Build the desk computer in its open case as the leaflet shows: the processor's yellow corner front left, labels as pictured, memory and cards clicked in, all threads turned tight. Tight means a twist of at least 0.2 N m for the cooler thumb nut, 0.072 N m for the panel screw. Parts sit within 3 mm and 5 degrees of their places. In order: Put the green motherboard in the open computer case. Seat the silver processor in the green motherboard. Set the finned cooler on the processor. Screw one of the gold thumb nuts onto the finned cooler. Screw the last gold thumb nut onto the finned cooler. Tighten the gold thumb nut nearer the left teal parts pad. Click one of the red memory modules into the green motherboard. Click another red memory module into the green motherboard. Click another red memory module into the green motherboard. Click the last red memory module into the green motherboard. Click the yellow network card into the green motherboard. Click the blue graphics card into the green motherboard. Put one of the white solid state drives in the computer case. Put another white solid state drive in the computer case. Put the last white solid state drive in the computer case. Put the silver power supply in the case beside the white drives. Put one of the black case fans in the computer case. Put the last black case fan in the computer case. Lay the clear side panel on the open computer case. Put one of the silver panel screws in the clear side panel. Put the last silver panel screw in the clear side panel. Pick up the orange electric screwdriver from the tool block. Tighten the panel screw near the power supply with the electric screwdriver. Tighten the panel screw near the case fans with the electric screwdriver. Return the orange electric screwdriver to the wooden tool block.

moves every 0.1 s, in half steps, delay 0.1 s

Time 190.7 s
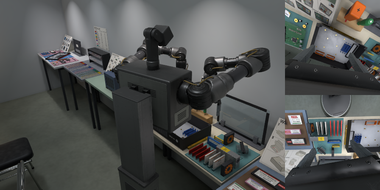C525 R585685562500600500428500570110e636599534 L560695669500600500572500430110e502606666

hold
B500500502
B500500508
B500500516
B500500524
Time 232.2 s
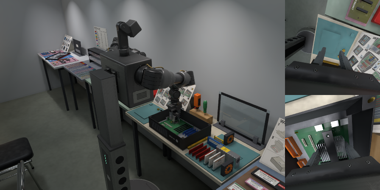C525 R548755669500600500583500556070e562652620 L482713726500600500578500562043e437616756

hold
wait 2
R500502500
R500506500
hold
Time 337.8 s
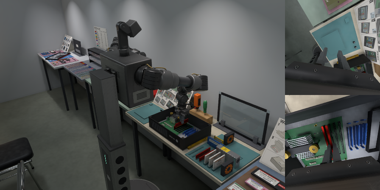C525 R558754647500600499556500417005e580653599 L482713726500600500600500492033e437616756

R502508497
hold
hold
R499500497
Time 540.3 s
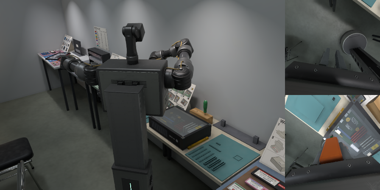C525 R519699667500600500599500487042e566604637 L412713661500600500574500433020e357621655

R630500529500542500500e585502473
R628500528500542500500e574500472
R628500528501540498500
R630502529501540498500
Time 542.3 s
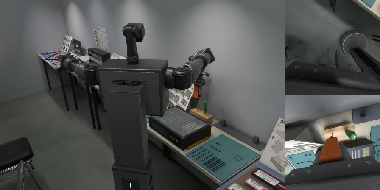C525 R595711684500600500555500417042e593618627 L412713661500600500574500433020e357621655

R498518499
R501512498
R500504500
hold
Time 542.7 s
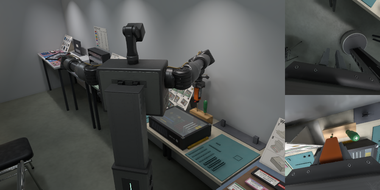C525 R595715684500600500556500417042e593622627 L412713661500600500574500433020e357621655

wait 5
R498496499
hold
hold
R501504498
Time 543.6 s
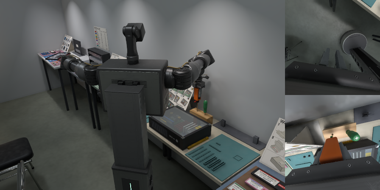C525 R595715684500600500556500417042e593621627 L412713661500600500574500433020e357621655

R501512498
R499520497
R498524499
R498526499
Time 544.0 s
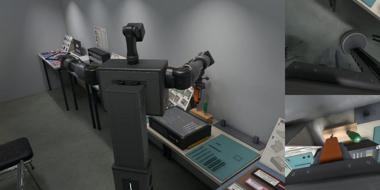C525 R595718684500600500556500417042e592623627 L412713661500600500574500433020e357621655

R498524499
R498522499
R499524497
R499522497
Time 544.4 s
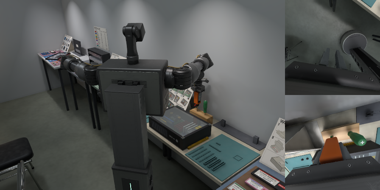C525 R595724684500600500556500417042e591627628 L412713661500600500574500433020e357621655

R499520497
R498514499
R498510499
R498508499
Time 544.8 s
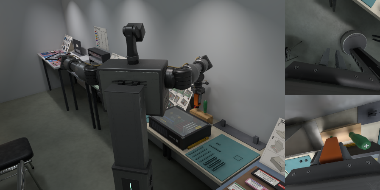C525 R595728684500600500555500417042e589631628 L412713661500600500574500433020e357621655

hold
R498500499
hold
hold
hold
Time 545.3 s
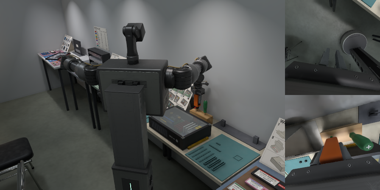C525 R595729684500600500556500417042e589632629 L412713661500600500574500433020e357621655

R499498497500500500524
hold
hold
hold
hold
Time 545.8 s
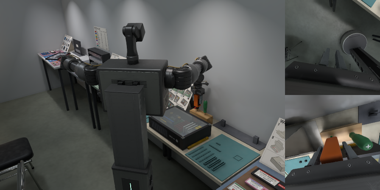C525 R595729684500600500556500417066e589632628 L412713661500600500574500433020e357621655

R500502500
hold
hold
hold
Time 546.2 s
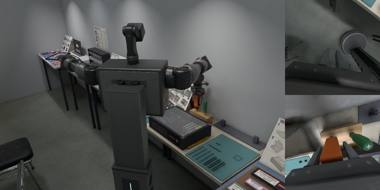C525 R595729684500600500556500417066e589632628 L412713661500600500574500433020e357621655

R500484500
R500468500
R500440500e516448494
R498420499
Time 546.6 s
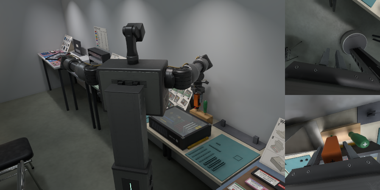C525 R595723684500600500556500417066e591627628 L412713661500600500574500433020e357621655

R500404500
R499406497
R493412496
R482422488
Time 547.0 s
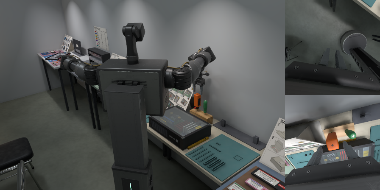C525 R595706684501600500556500417066e594616626 L412713661500600500574500433020e357621655

R455448470
R430474453
R415490441
R408494439e514484486
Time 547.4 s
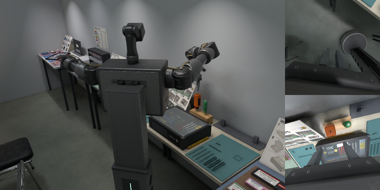C525 R582697675501600500556500417066e600607621 L412713661500600500574500433020e357621655

R408494439
R408494439e497480498
R410496440e488476504
R415496443
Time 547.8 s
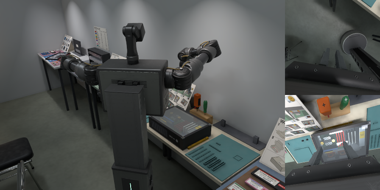C525 R566696665501600501556500417066e600604620 L412713661500600500574500433020e357621655

R432498454
R453500469
R478500486
R493500496
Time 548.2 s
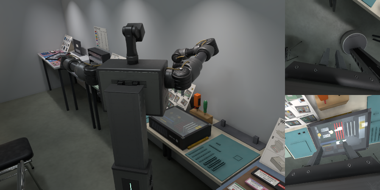C525 R553695656501600500556500417066e597602622 L412713661500600500574500433020e357621655

hold
hold
hold
hold
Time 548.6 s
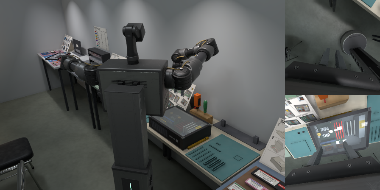C525 R553695656500600500556500417066e597602622 L412713661500600500574500433020e357621655

hold
hold
hold
hold
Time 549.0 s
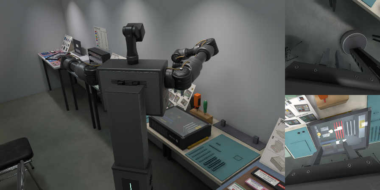C525 R553695656500600500556500417066e597602622 L412713661500600500574500433020e357621655

hold
hold
hold
hold
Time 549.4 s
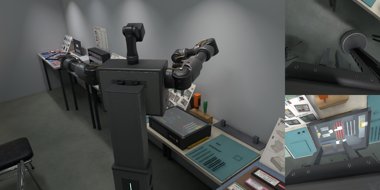C525 R553695656500600500556500417066e597602622 L412713661500600500574500433020e357621655

done
